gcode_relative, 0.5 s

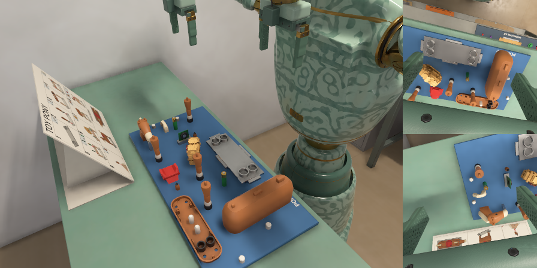R 392 -267 319, 0 0 -100, 0 100 0, 110. L 283 37 339, 0 0 -100, 0 100 0, 110. Base. Camera 740 539 657, -32 -70 -64, -87 48 -8

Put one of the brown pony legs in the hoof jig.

T1 G91 G1 X2.4 Y2.4 Z-17.0 A0.0 B0.0 C0.0 S64.2
T2 G91 G1 X16.7 Y-1.3 Z-14.0 A0.0 B0.0 C0.0 S67.7
